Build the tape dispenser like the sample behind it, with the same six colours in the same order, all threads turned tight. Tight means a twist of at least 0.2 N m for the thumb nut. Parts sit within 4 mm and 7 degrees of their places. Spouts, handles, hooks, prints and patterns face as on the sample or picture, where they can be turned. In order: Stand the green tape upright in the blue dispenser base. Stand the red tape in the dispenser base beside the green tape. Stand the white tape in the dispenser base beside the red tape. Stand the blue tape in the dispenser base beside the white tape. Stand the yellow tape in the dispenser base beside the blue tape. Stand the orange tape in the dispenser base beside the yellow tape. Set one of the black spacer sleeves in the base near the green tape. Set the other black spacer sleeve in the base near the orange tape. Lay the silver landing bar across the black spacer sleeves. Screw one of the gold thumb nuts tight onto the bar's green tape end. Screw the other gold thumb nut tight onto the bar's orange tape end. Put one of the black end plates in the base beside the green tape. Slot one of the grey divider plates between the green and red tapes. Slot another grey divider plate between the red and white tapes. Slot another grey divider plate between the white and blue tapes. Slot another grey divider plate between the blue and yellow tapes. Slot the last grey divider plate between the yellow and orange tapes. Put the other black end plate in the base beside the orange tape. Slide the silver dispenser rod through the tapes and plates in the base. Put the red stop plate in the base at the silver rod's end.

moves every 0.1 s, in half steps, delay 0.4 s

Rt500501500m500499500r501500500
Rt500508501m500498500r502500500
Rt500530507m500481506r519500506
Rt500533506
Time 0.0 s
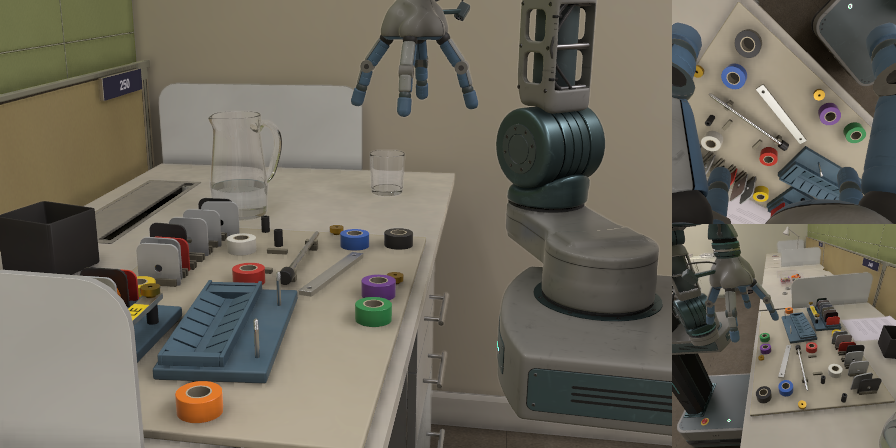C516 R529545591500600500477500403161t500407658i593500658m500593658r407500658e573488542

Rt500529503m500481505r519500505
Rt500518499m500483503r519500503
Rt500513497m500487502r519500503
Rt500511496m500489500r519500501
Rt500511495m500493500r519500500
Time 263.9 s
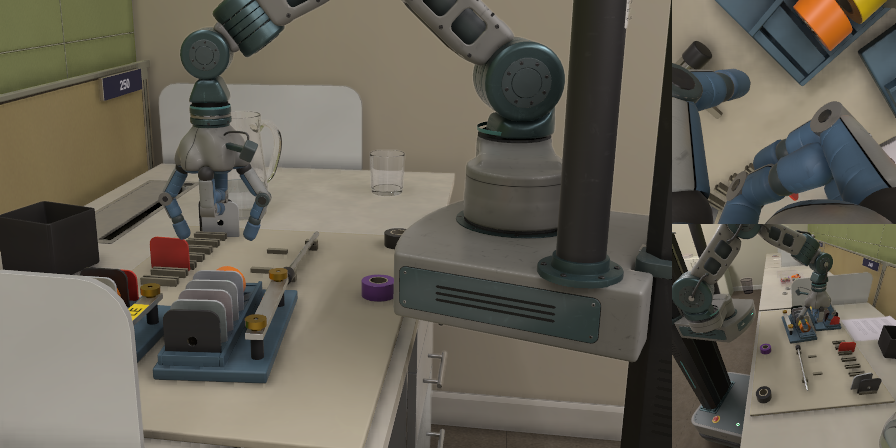C516 R452588555500600500400500507081t500450657i483500623m500550658r522500594e515487555

R485504604
R486504605e485530548
R485504606501500502500e483536549
R486504608e481536551
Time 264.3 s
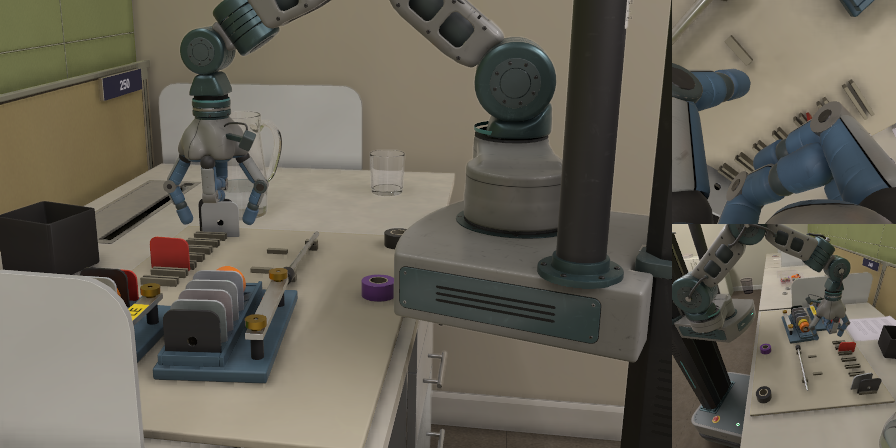C516 R449589577500600500400500507081t500450657i483500623m500550658r522500594e512491565

R485504604501498502500e476536550
R486504595e475534546
R488504581e479532537
R492502557e483524526
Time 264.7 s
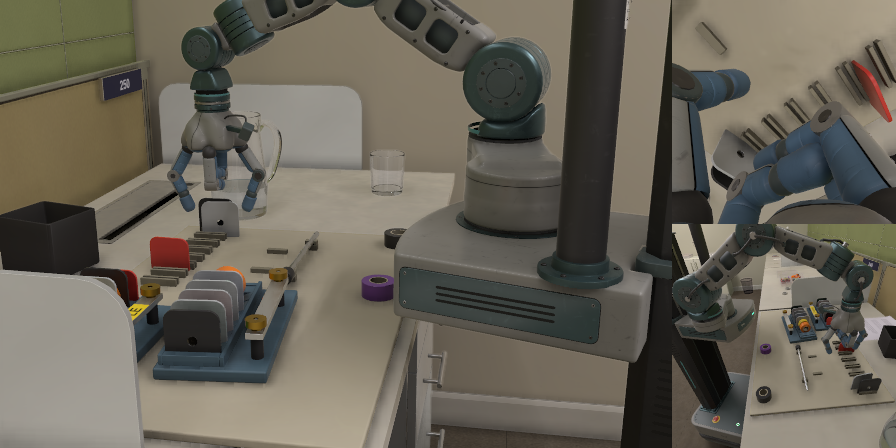C516 R446589600500600499400500506081t500450657i483500623m500550658r522500594e508497576

R496500534e491516515
R497500515
R499500506
hold
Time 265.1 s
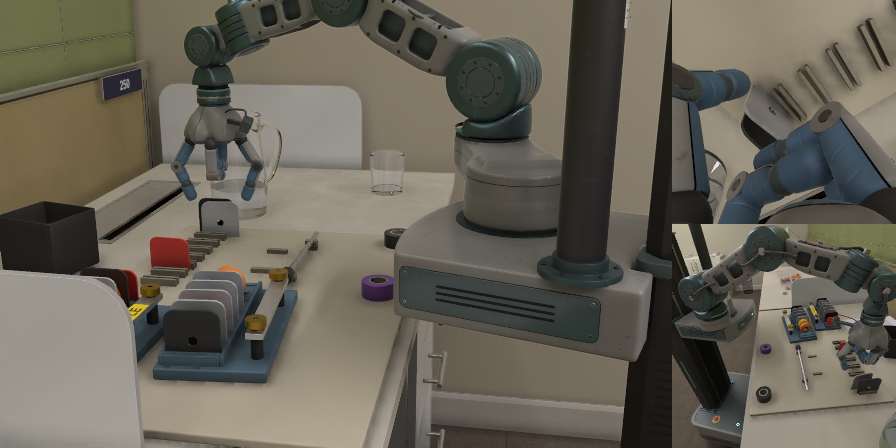C516 R443590620500600499400500505081t500450657i483500623m500550658r522500594e503505586

hold
hold
hold
R500518500
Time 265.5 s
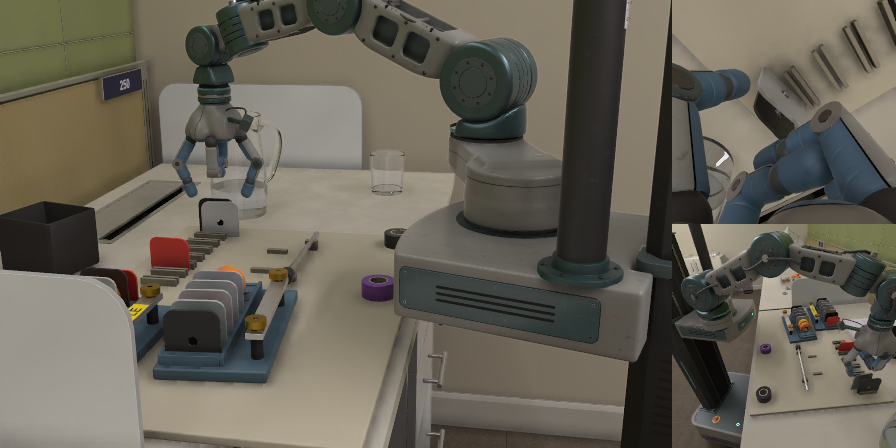C516 R442591625500600500400500505081t500450657i483500623m500550658r522500594e502507588

R502536499
R500542500
R500534500
R500522500
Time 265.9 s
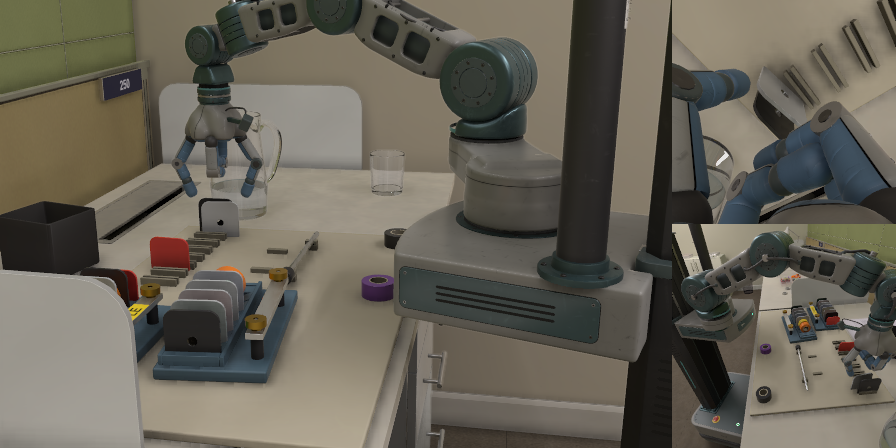C516 R442591625500600500400500505081t500450657i483500623m500550658r522500594e502507588

R502512499
R500506500
hold
hold
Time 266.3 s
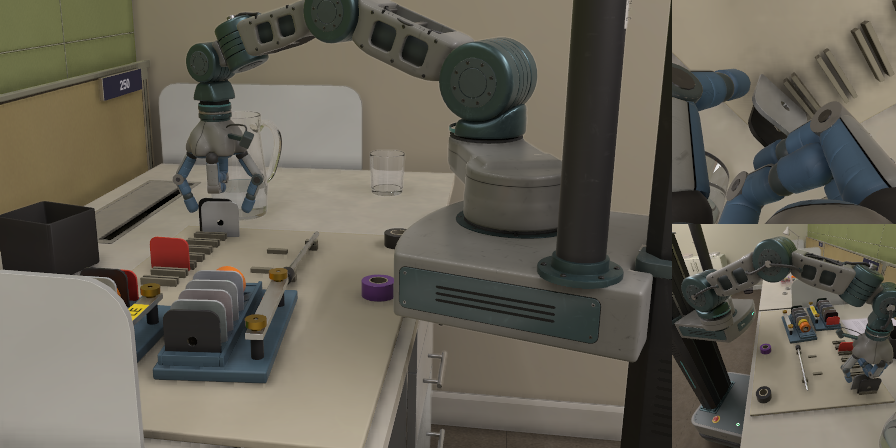C516 R442598625500600500400500505081t500450657i483500623m500550658r522500594e500510589

R499498498
hold
hold
hold
hold
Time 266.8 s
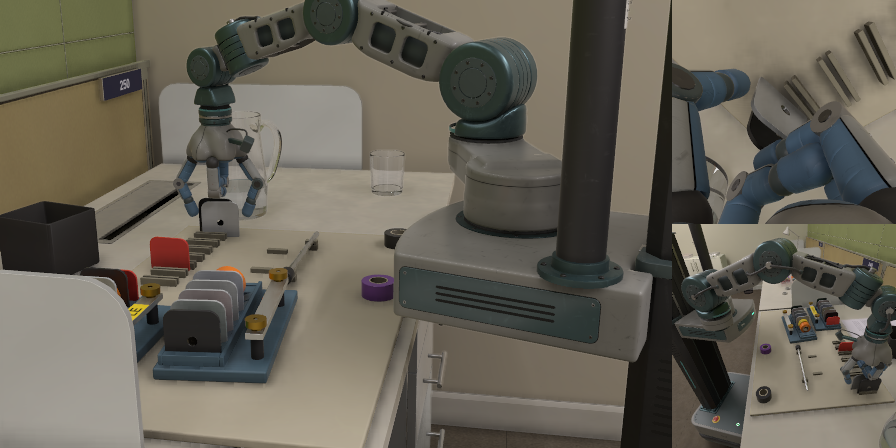C516 R442600625500600500400500505081t500450657i483500623m500550658r522500594e500511589

hold
Rt500509500m500491500
hold
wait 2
Rt500504500m500494499
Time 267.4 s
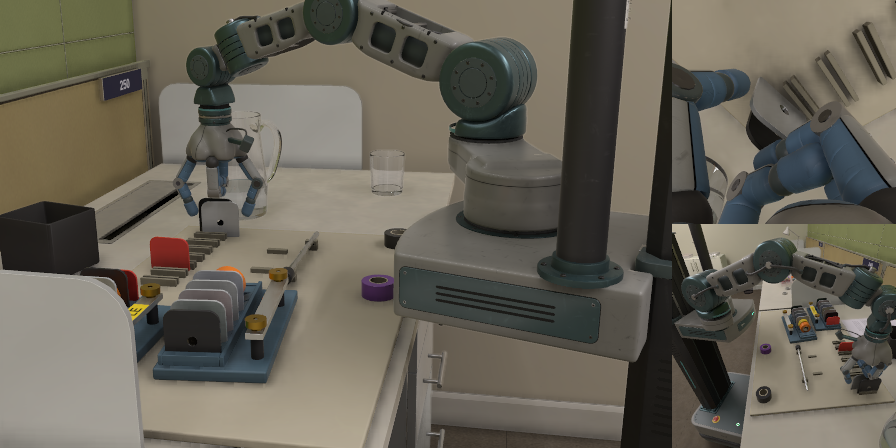C516 R442600625500600500400500505077t500452657i483500623m500548658r522500594e500510589

Rt500505500m500492499
Rt500506500m500490498
Rt500507499m500488498
Rt500508498m500487497
Rt500508497m500486496
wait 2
R500474500
R500446497
R502418483
R506412462e521450475
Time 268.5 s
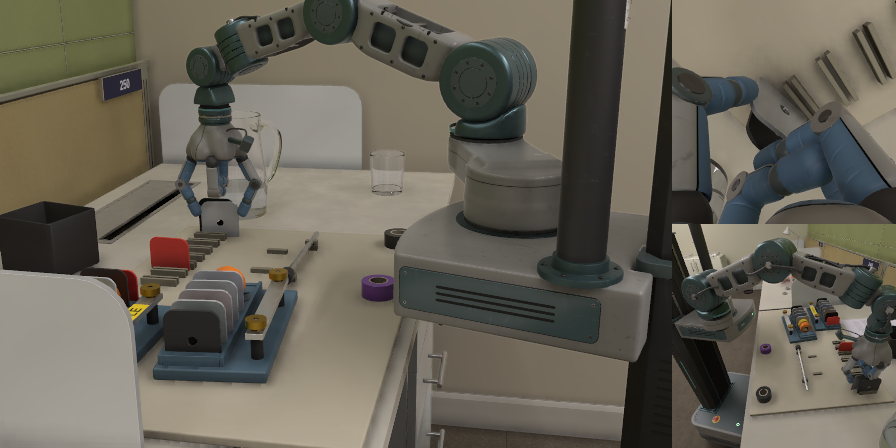C516 R442600625500600500400500505065t500458658i483500623m500542658r522500594e500510589

R511432433e530452464
R516464408
R518486394
R517496389499502498500
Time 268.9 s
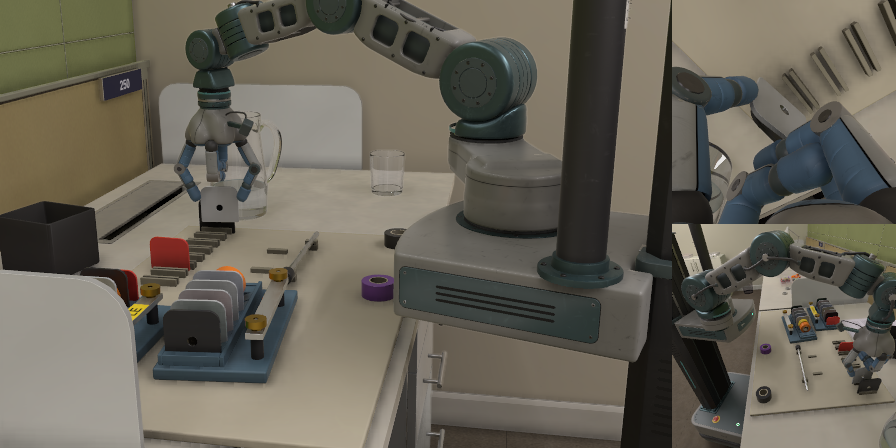C516 R442590623499600500400499505065t500458658i483500623m500542658r522500594e502505587

R517500389
R517500389
R517500389
R517500389e522484454
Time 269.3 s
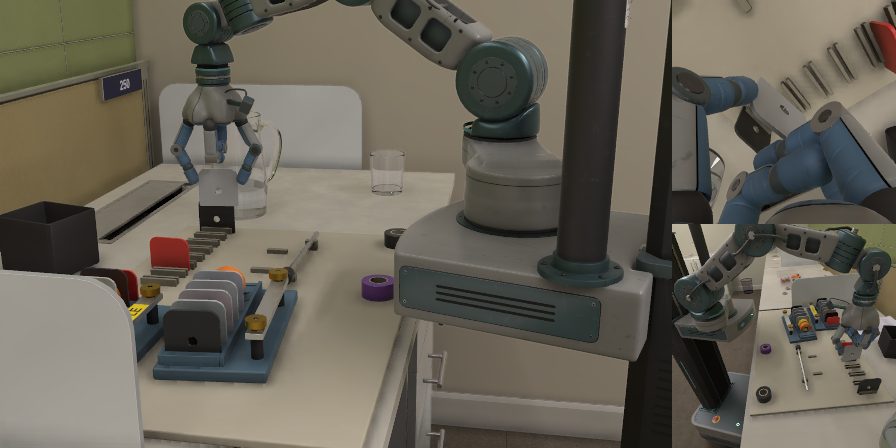C516 R445580606499600501400499505065t500458657i483500623m500542658r522500594e509495577

R517500389499502498500
R519500388
R516500388
R517500389
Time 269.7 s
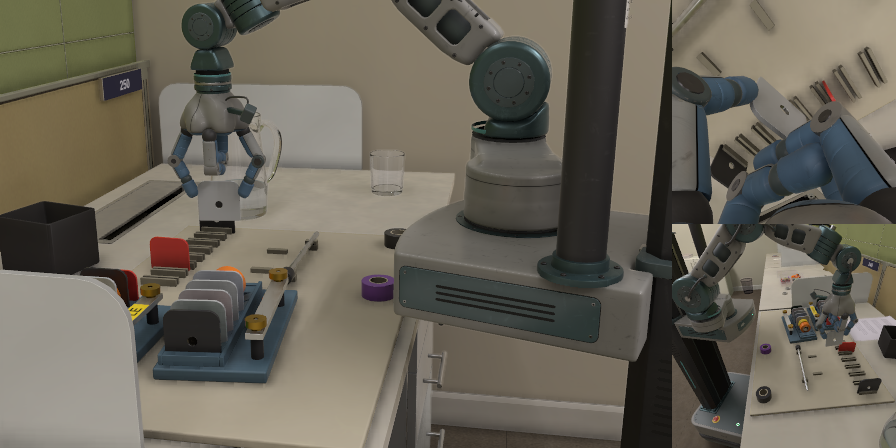C516 R449580582499600501400499506065t500458657i483500623m500542658r522500594e514488566

R518498391498502501500
R518500391
R516500401
R512500416
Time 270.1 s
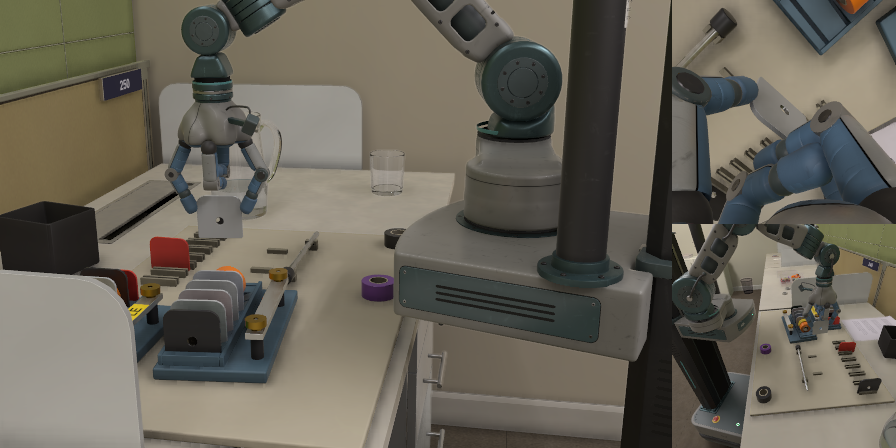C516 R452580558500600501400500507065t500458657i483500623m500542658r522500594e518484556

R508498440e503502478
R506500462e502506486
R503500485
hold
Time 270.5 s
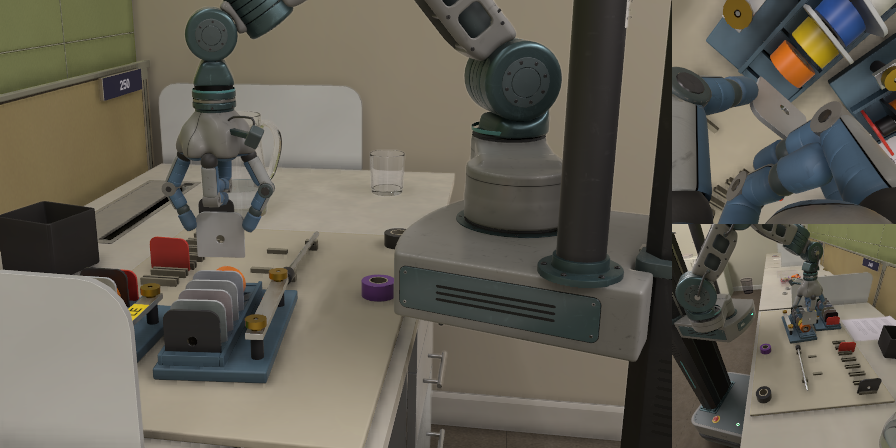C516 R456580536499600500400499508065t500458657i483500623m500542658r522500594e519482548

hold
hold
R500500500
hold
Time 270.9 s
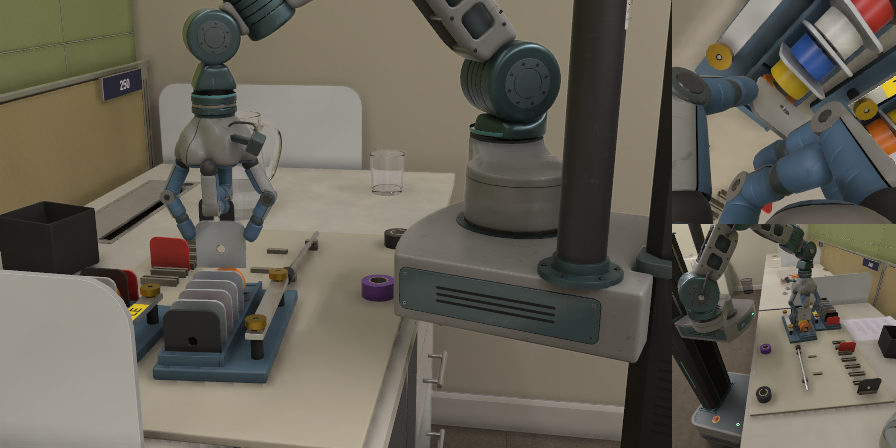C516 R457580527499600500400499508065t500458657i483500623m500542658r522500594e520482544

R500504500
R500510500
R500518500
R500526500
R500536500
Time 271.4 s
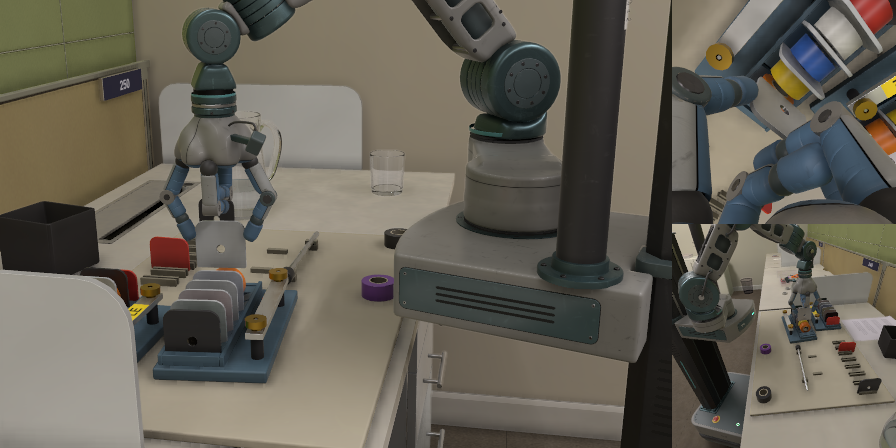C516 R457580527499600500400499508065t500458657i483500623m500542658r522500594e520482544

R500542500
R500532500
R501518502
hold
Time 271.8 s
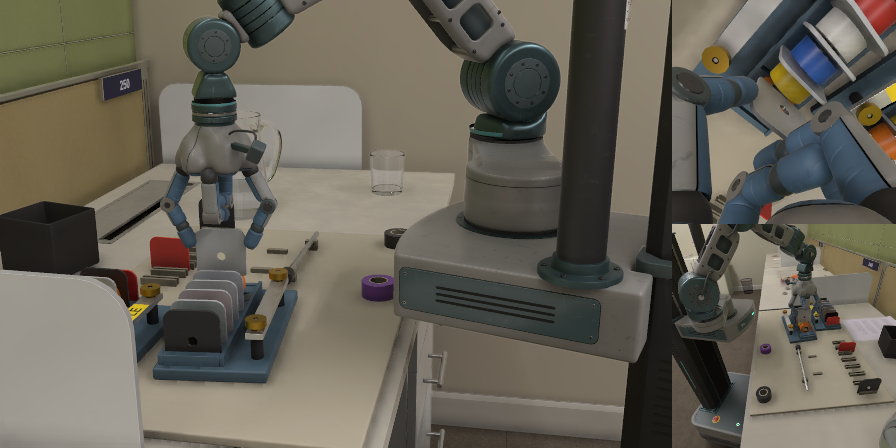C516 R457584527499600500400499508065t500458657i483500623m500542658r522500594e518483544

R500502500
hold
hold
hold
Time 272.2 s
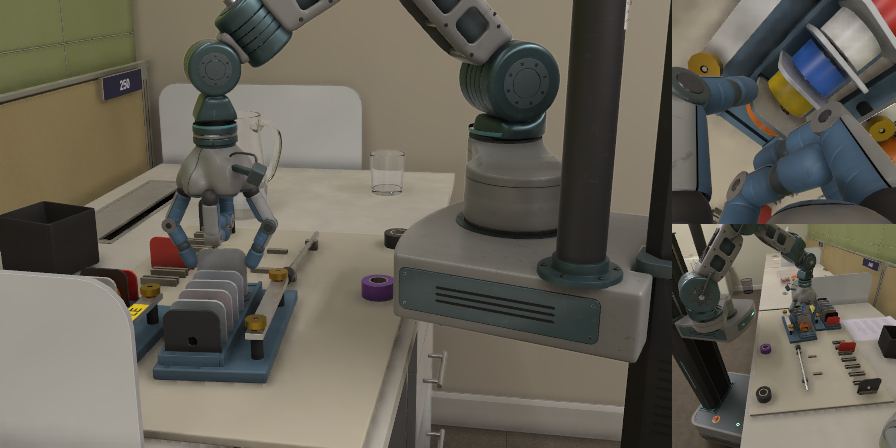C516 R457590527500600500400500508065t500458657i483500623m500542658r522500594e516485543

R500502500
R500504500
R500506500
R500506500
R500508500
R500510500
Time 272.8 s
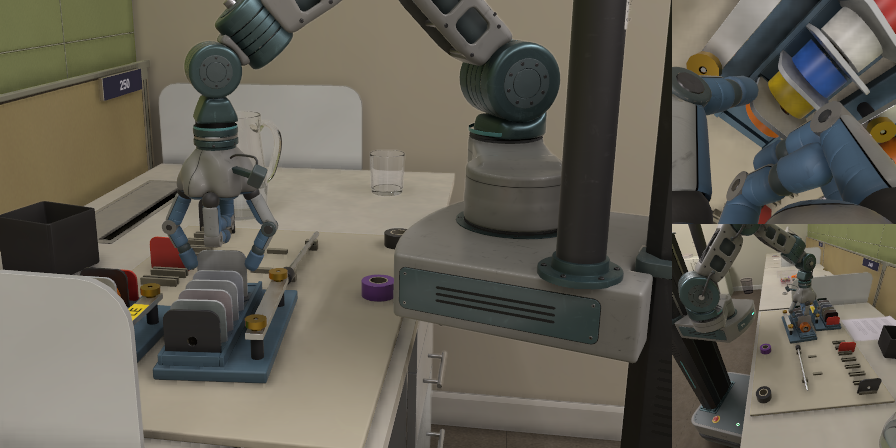C516 R457591527499600500400499508065t500458657i483500623m500542658r522500594e516486543

R500512500
R500512500
R500510500
R500508500
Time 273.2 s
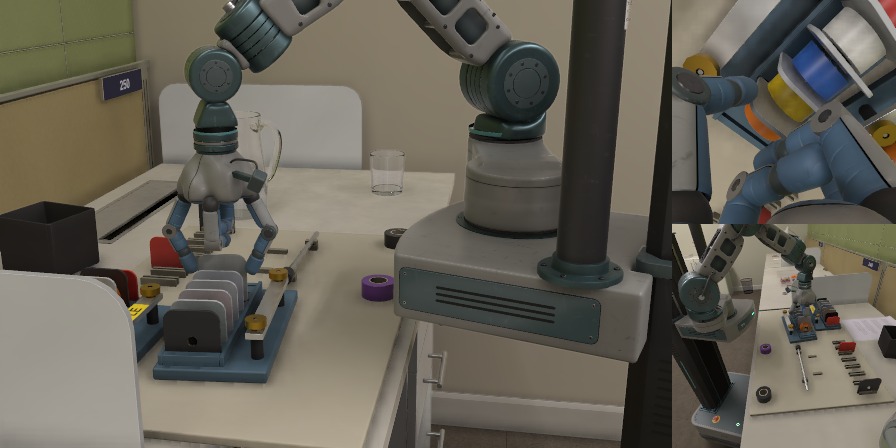C516 R457593527499600500400499508065t500458657i483500623m500542658r522500594e515486543

hold
R500502500
hold
hold
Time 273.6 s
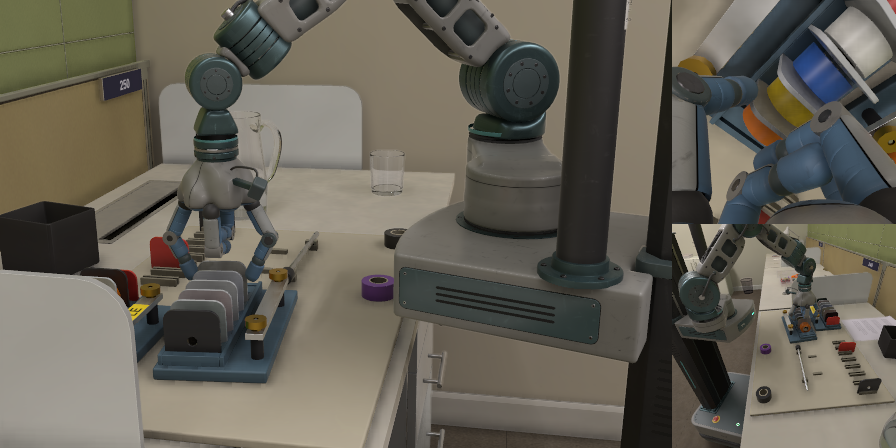C516 R457595527499600500400499508065t500458657i483500623m500542658r522500594e514487543

Rt500488500m500510500
Rt500480499m500513500
Rt500479499m500513500
Rt500495500m500505500
Rt500507501m500498500
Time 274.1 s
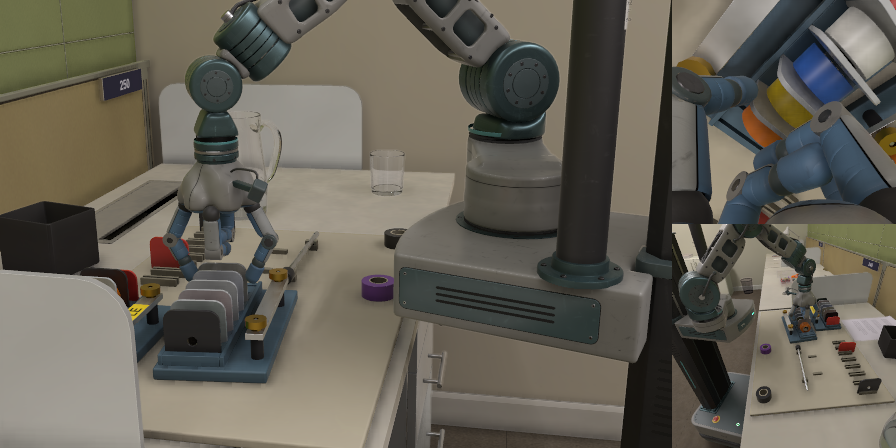C516 R457595527499600500400499508066t500458657i483500623m500542658r522500594e514487543

Rt500511501m500496500
Rt500508500
hold
hold
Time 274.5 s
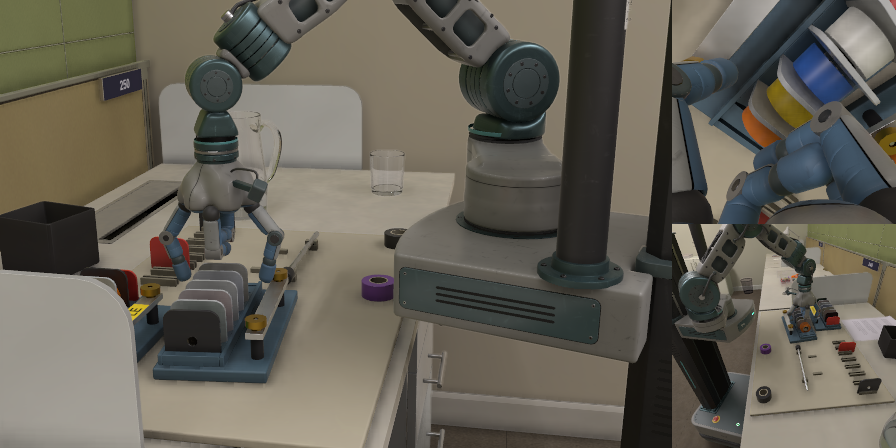C516 R457595527499600500400499508095t500440657i483500623m500554658r522500594e514487543

hold
hold
hold
R501500502
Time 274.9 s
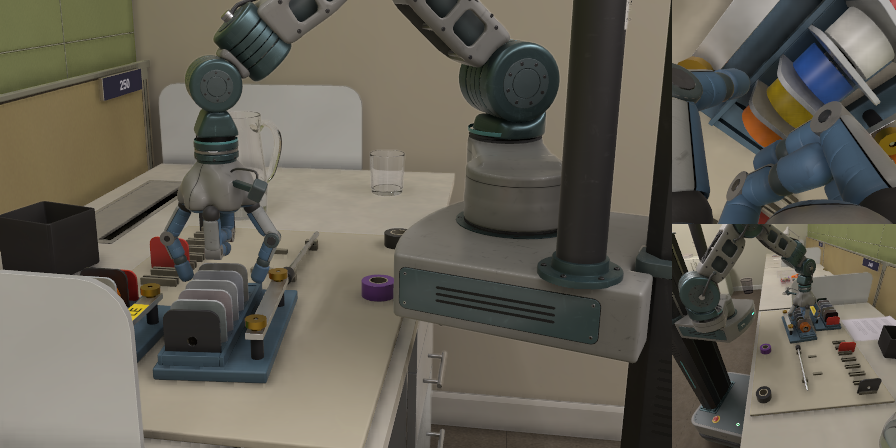C516 R457595527499600500400499508081t500450657i483500623m500550658r522500594e514487543

hold
hold
hold
hold
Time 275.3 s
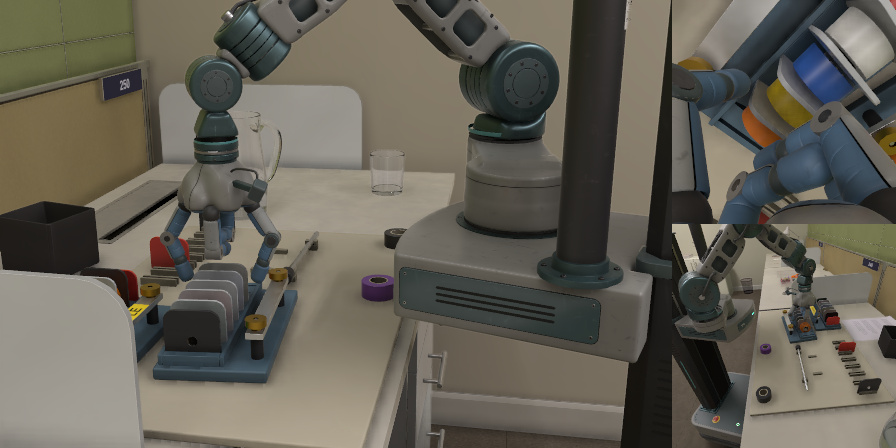C516 R457595527499600500400499508081t500450657i483500623m500550658r522500594e514487543

hold
R497468515500502500500
R493440536
R489452567500502500500
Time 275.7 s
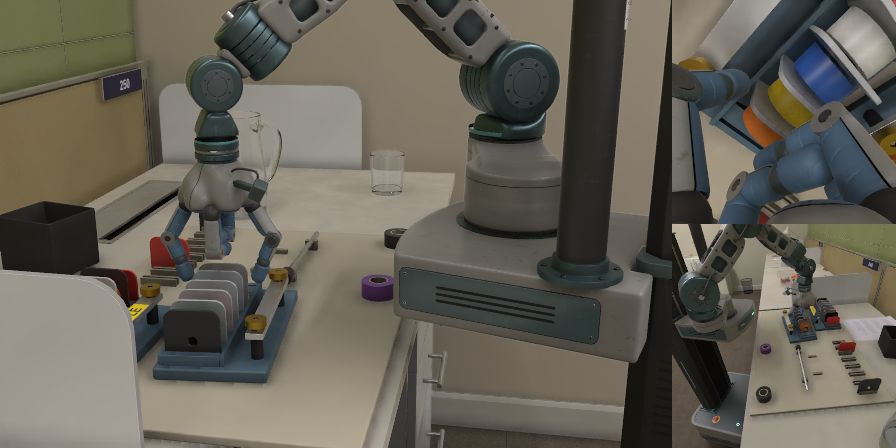C516 R458595527499600500400499508081t500450657i483500623m500550658r522500594e514487543

R485486591500502500500e507502538
R481502605500504500500e495512542
R483504608e494516543
R484504605502504499500
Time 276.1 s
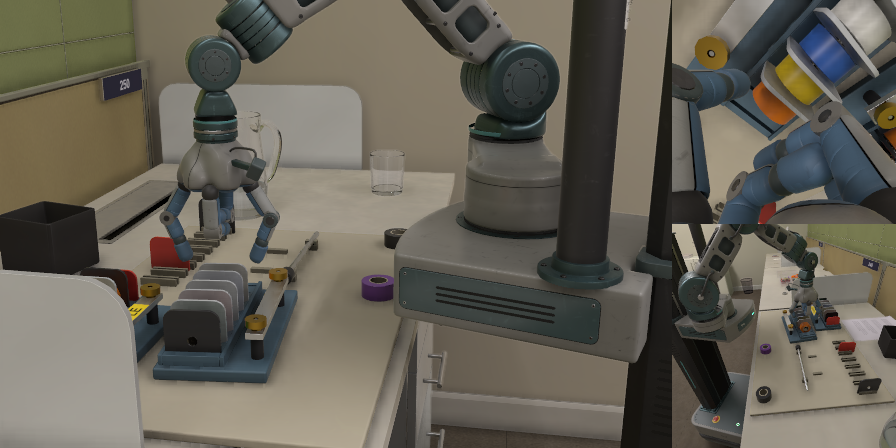C516 R457588532499600500400499509081t500450657i483500623m500550658r522500594e516485545

R484506605
R481504605
R481504605500502500500
R482504603501504502500
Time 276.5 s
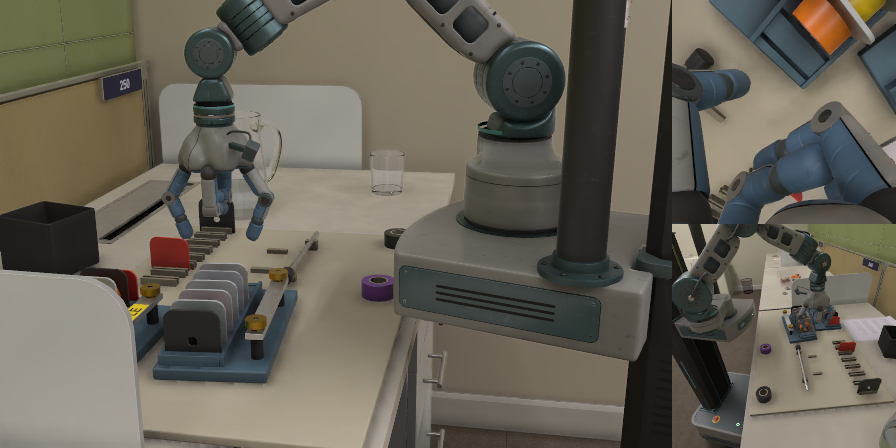C516 R453588554500600500401500511081t500450657i483500623m500550658r522500594e516486554

R482504603501504502500
R482502603500504500500
R481504605e480534549
R481504605503504500500e478538546
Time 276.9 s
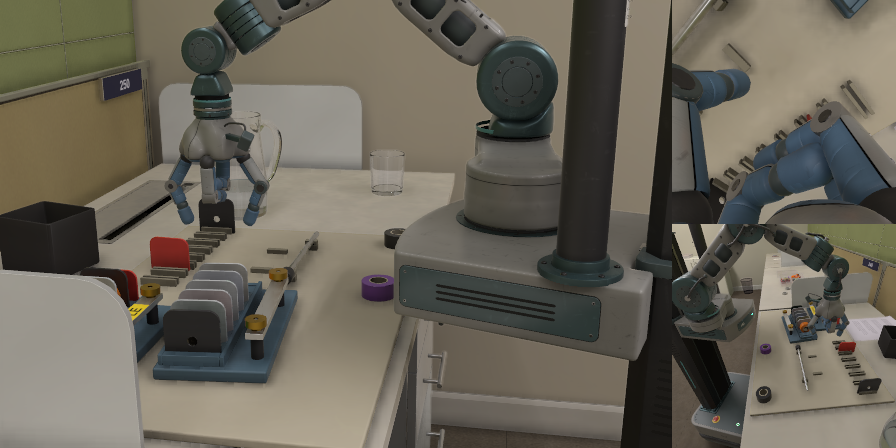C516 R449588576500600500401500513081t500450657i483500623m500550658r522500594e513490563

R482504603
R482504603501502502500
R482506603500502500500
R485504594500504500500
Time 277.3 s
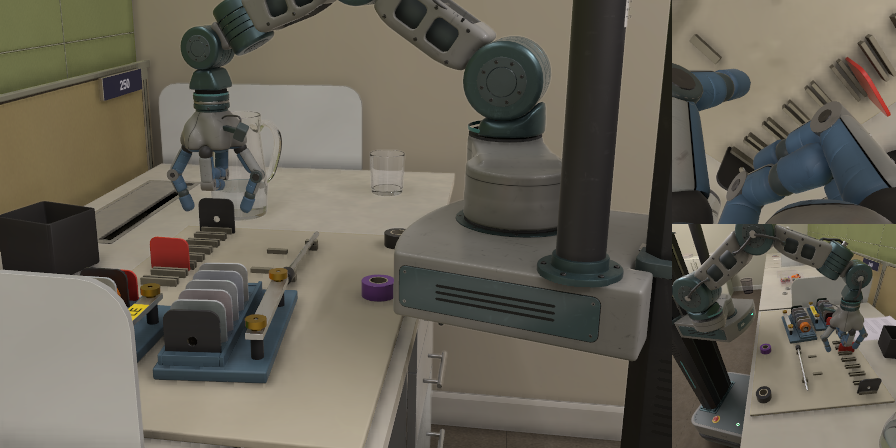C516 R445589598500600499401500515081t500450657i483500623m500550658r522500594e508495574

R485502578
R491502556503502500500
R495502535
R497500515
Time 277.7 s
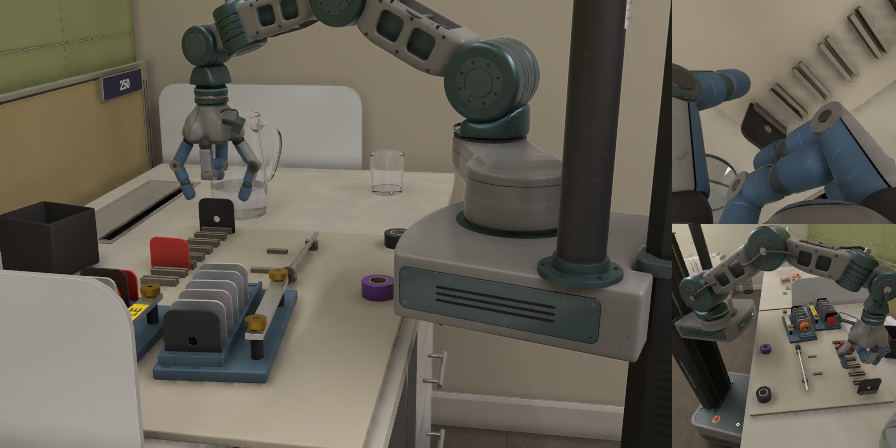C516 R442590620500600499401500517081t500450657i483500623m500550658r522500594e502504585

hold
hold
hold
R497518500
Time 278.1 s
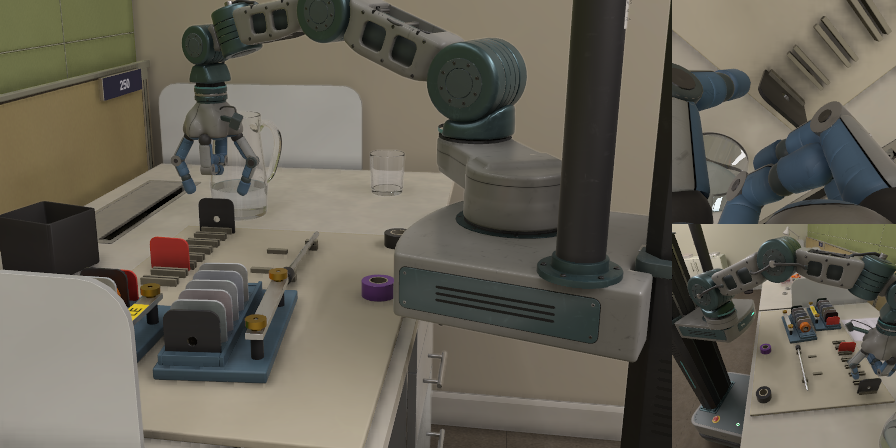C516 R440590631500600500402500518081t500450657i483500623m500550658r522500594e498510590

R497536500
R500540500
R500532500e500520503
R500522500
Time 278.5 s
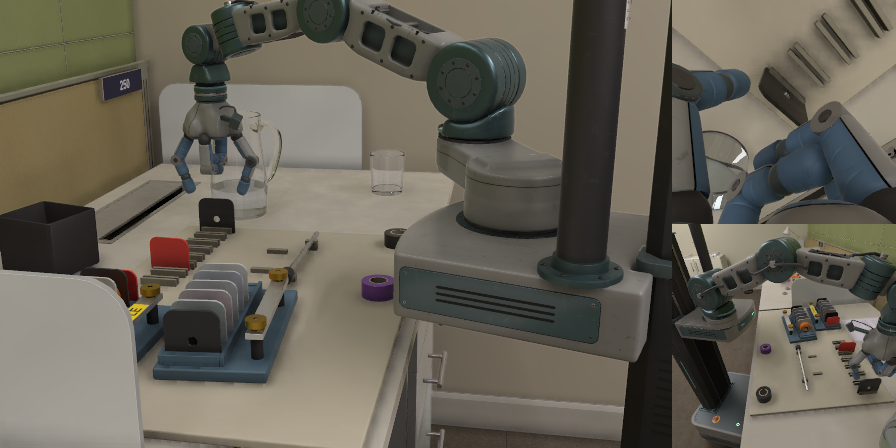C516 R440591631500600500402500518081t500450657i483500623m500550658r522500594e498510590

R500514500
hold
hold
hold
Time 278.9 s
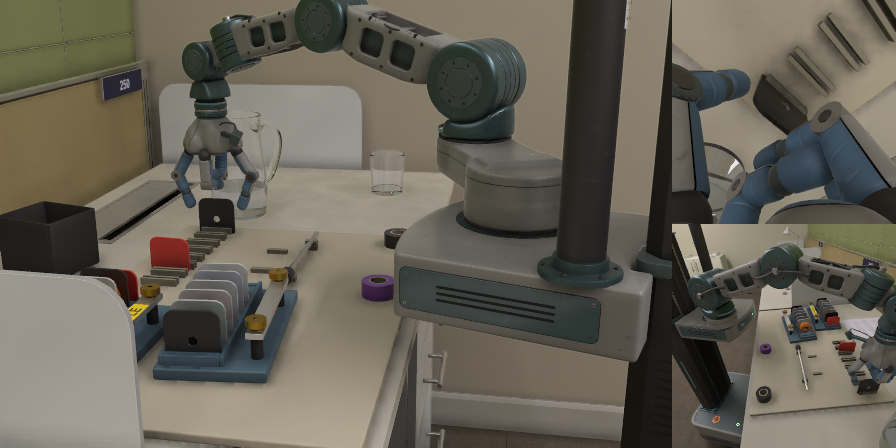C516 R440598631500600500402500518081t500450657i483500623m500550658r522500594e497514591

Rt500509500m500491500
hold
hold
Rm500496500
Rt500503500m500494499
